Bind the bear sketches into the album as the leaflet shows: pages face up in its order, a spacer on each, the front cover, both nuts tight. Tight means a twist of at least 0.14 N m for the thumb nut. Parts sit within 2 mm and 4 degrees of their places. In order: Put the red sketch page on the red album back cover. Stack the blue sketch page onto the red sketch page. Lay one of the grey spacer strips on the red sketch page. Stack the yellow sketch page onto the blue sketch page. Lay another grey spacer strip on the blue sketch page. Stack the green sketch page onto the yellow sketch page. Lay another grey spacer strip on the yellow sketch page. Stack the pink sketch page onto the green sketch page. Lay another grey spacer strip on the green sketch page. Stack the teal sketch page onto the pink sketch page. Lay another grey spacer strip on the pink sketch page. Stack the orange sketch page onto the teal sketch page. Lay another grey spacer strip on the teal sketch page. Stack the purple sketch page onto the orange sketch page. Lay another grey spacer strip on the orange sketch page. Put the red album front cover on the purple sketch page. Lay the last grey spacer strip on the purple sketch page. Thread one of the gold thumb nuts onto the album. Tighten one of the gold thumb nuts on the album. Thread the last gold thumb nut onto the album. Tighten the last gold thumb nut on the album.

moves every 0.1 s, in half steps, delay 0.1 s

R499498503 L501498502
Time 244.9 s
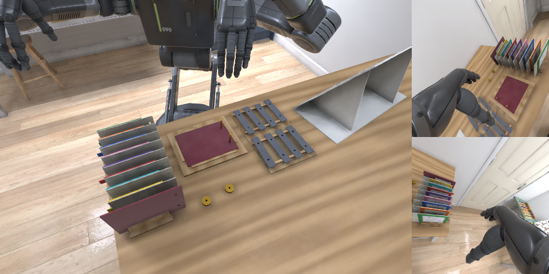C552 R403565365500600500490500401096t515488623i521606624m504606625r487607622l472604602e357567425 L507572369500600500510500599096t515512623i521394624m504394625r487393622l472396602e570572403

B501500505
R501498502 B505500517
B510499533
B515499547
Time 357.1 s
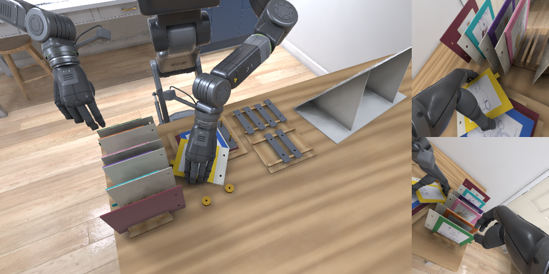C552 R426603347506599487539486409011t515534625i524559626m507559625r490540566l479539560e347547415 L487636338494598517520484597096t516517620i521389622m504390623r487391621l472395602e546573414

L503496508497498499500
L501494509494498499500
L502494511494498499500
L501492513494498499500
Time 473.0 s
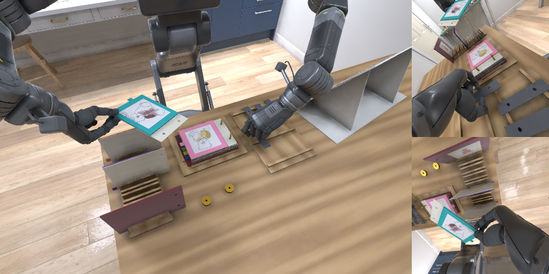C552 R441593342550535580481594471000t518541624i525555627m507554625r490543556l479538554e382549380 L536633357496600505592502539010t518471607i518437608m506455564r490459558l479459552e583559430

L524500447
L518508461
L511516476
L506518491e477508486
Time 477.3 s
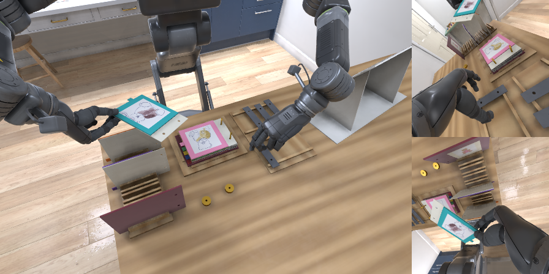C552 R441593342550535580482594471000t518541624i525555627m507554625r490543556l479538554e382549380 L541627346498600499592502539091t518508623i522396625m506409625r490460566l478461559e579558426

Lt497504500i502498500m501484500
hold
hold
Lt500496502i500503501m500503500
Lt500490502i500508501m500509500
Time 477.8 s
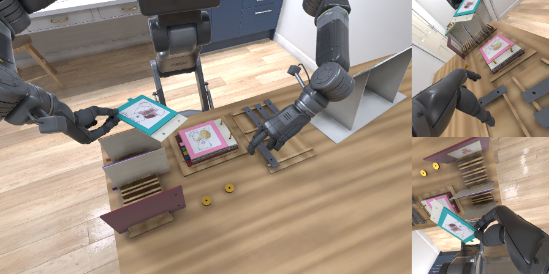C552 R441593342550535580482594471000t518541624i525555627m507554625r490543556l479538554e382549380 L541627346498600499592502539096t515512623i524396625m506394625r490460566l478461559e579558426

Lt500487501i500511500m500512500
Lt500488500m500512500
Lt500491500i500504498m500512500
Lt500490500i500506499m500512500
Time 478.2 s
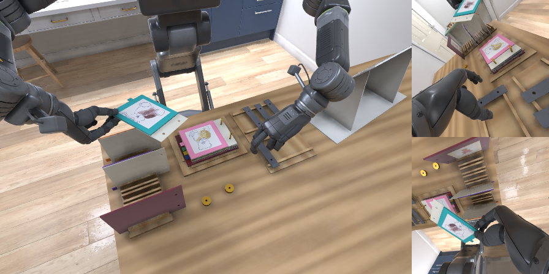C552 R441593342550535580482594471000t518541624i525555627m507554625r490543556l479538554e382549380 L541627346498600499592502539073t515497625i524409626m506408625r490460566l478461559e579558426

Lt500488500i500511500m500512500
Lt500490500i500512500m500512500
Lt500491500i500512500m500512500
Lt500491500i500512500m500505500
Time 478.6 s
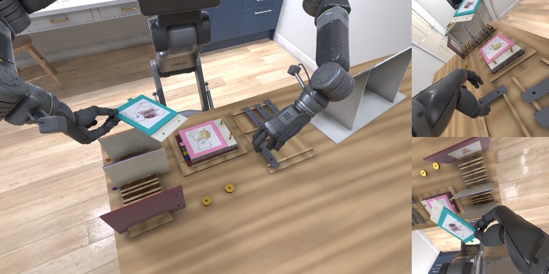C552 R441593342550535580481594471000t518541624i525555627m507554625r490543556l479538554e382549380 L541627346498600499592502539047t515484625i524421625m506424625r490460566l478461559e579558426

Lt500496500i500505500m500505500
Lt500496500i500504500
Lt500497499m500503499
Lt501490498i500506499m500505499r500500498l501500499
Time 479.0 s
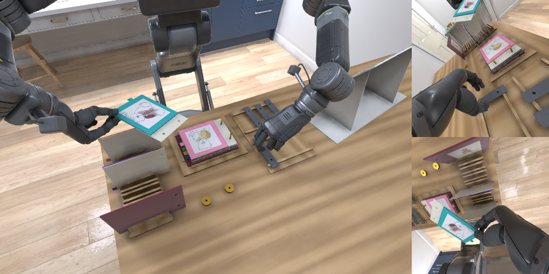C552 R441593342550535580481594471000t518541624i525555627m507554625r490543556l479538554e382549380 L541627346498600499592502539032t515477625i524430625m506430625r490460566l478461559e579558426

Lt500499500i500501500m500501500r500500501l501500500
Lm500499500r500500501
Lr500500501
Lm500499500
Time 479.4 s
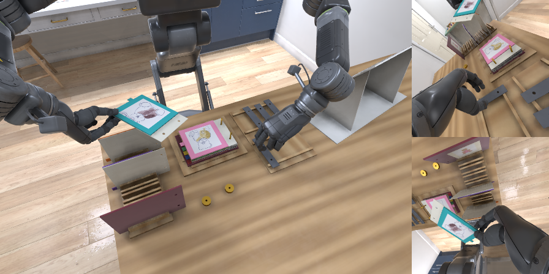C552 R441593342550535580482594471000t518541624i525555627m507554625r490543556l479538554e382549380 L541627346498600499592502539028t515475624i524431625m506431625r490460566l479461559e579558426

hold
L501500502
L500514500500498500500e492504495
L498530501e489512493
L498534501500498500500
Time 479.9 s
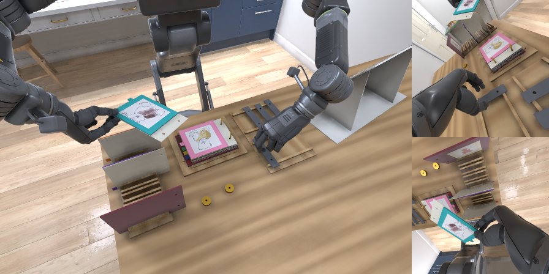C552 R441593342550535580481594471000t518541624i525555627m507554625r490543556l479538554e382549380 L541630346498600499592502540029t515475625i524431625m506431625r490460566l479461559e578559425

L501530502
L501524502
L501520502
L499512503
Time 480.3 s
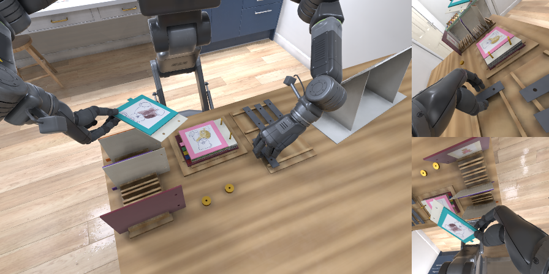C552 R441593342550535580482594471000t518541624i525555627m507554625r490543556l479538554e382549380 L541636346498600499591502540029t515475625i524431625m506431625r490460566l479461559e576562425

hold
hold
Lt500496500i500503500m500502500
Lt500494500i500505500m500504500
Li500505500m500504500
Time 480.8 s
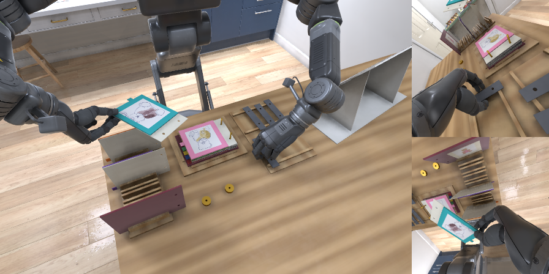C552 R441593342550535580482594471000t518541624i525555627m507554625r490543556l479538554e382549380 L541637346498600499591502541027t515474625i524433625m506432625r490460566l479461559e575563425

Lt500495500i500504500m500504501
Lt500496499i500501500m500501500
Lt500491498i499503499m500502499r500500498l500500499
Lt501486496i499505498m500504498r500500497l500500497
Li499506498m500505498r500500497
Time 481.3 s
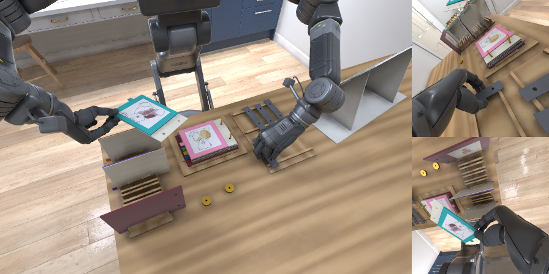C552 R441593342550535580481594471000t518541624i525555627m507554625r490543556l479538554e382549380 L541637346498600499591502541021t515471625i523436626m506435625r490460565l479461559e575563425

Lt501486496i499508498m499506498r500500497l501500497
Lr500500497
Lr500500497l500499498
Lr500500497l500500498
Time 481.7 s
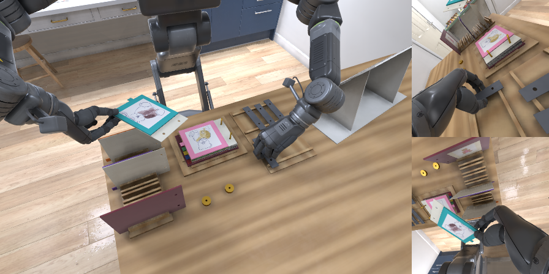C552 R441593342550535580482594471000t518541624i525555627m507554625r490543556l479538554e382549380 L541637346498600499591502540019t515470624i523436626m506436625r490460561l479460555e575563425

hold
Lr500499498l501501500
Lt501489497
hold
Ll501501501
Lm500506498
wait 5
L501478502
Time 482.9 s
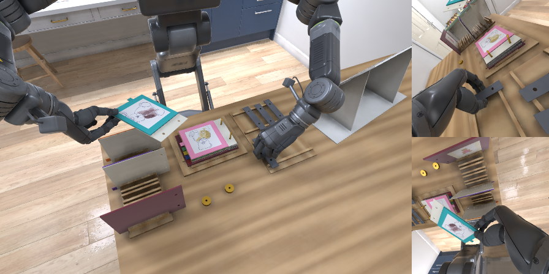C552 R441593342550535580482594471000t518541624i525555627m507554625r490543556l479538554e382549380 L541637346498600499591502540019t515471624i523436625m506436625r491459558l480462554e575563425

L500454504
L497434507
L490432514e524456511
L470446528e526458515
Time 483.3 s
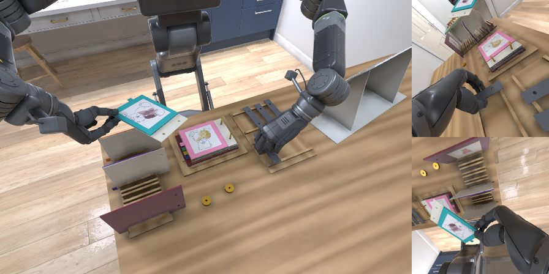C552 R441593342550535580482594471000t518541624i525555627m507554625r490543556l479538554e382549380 L540627347498600499591502541019t515471625i523437625m506436625r491459558l480462554e580556427

L451468542e525470517
L441488553e522482520
L440494554500502500500e516484514
L441500553e511484510
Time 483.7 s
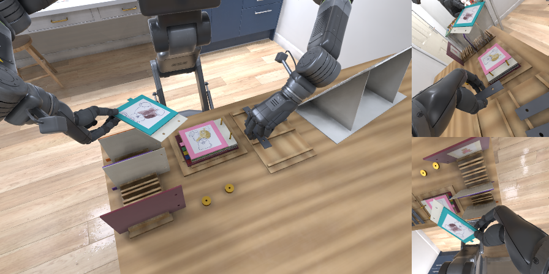C552 R441592342550535580482594471000t518541624i525555627m507554625r490543556l479538554e382549380 L530622356498600499591502540019t515471625i523437625m506436625r491459558l480462554e585550431

L445502548e506486506
L456498539e504488502
L469498529e499492498
L483500518501502502500e500498500
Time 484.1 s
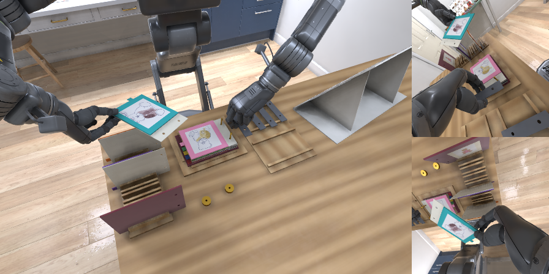C552 R441593342550535580482594471000t518541624i525555627m507554625r490543556l479538554e382549380 L519622365499600499592502540019t515471625i523437625m506436625r491459558l480462554e586547431

hold
hold
hold
hold
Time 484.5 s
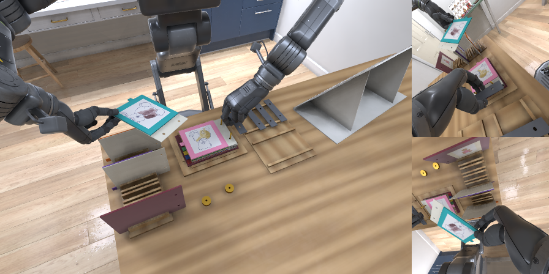C552 R441593342550535580482594471000t518541624i525555627m507554625r490543556l479538554e382549380 L518622366498600499592502539019t515471625i523437625m506436625r491459558l480462554e586547431

hold
L489502497498498501500
L476504492
L469506489501498502500
L470506490501498502500
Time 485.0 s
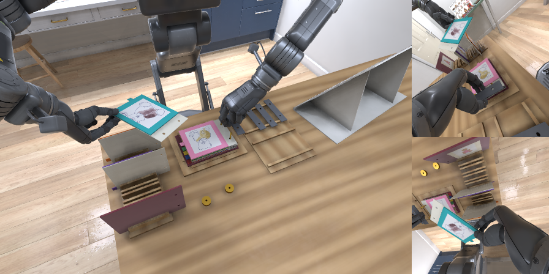C552 R441593342550535580481594471000t518541624i525555627m507554625r490543556l479538554e382549380 L514623364497600499592503540019t515471625i523437625m506436625r491459558l480462554e583548428

L482506494
L494506499
L501506502
L502504503
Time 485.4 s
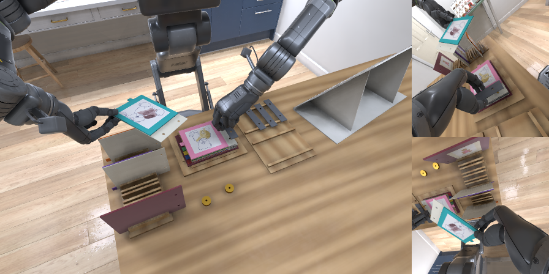C552 R441593342550535580482594471000t518541624i525555627m507554625r490543556l479538554e382549380 L511625363497600500591503541019t515471625i523437625m506436625r491459558l480462554e581550427

hold
hold
hold
L499502503
L500508504
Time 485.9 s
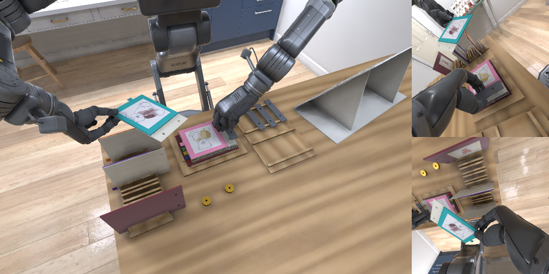C552 R441593342550535580482594471000t518541624i525555627m507554625r490543556l479538554e382549380 L511625363497600499591503541019t515471625i523437625m506436625r491459558l480462554e581550427

L502508503
hold
L501500502
hold
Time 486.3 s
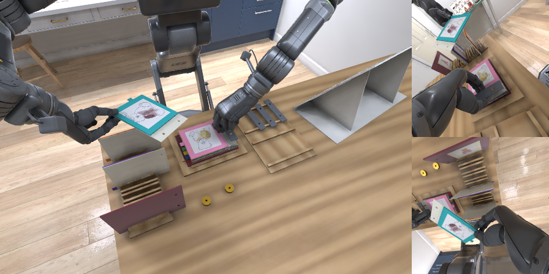C552 R441593342550535580482594471000t518541624i525555627m507554625r490543556l479538554e382549380 L511627363497600499591503541019t515471625i523437625m506436625r491459558l480462554e581551427

hold
L500498500
L499498503
hold
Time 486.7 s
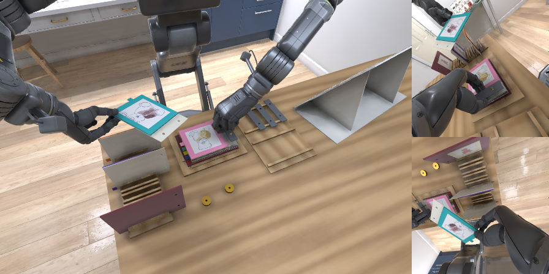C552 R441593342550535580482594471000t518541624i525555627m507554625r490543556l479538554e382549380 L511627363497600499591503541019t515471625i523437625m506436625r491459558l480462554e581551427

hold
L502498503
hold
hold
L501498502
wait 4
L501500502
hold
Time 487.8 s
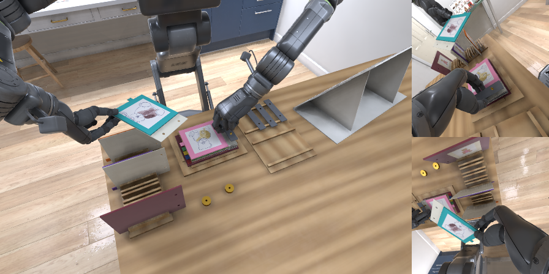C552 R441593342550535580482594471000t518541624i525555627m507554625r490543556l479538554e382549380 L511627363497600499591503541019t515471625i523437625m506436625r491459558l480462554e581551427

hold
hold
L500502504
L500506504
L501508502
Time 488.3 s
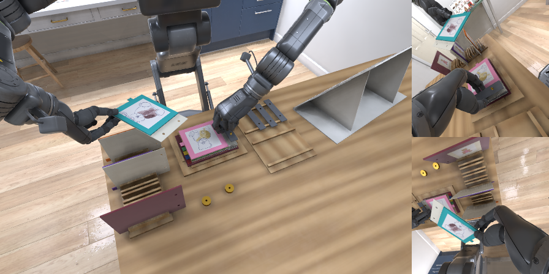C552 R441593342550535580482594471000t518541624i525555627m507554625r490543556l479538554e382549380 L511628363497600499591503541019t515471625i523437625m506436625r491459558l480462554e581552427

L501506502
hold
hold
hold
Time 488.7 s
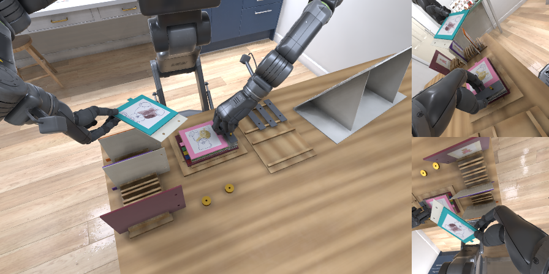C552 R441593342550535580482594471000t518541624i525555627m507554625r490543556l479538554e382549380 L511629363497600499591503541019t515471625i523437625m506436625r491459558l480462554e581553427

Lt501494499i500504499m500503499l500501500
Lt499500500i500501500m500501500l500500501
Lt500501500i500499500m500499500l500499500
Lt500501500i500498500m500498500l500499500
Lt500501500i500497500m500497500
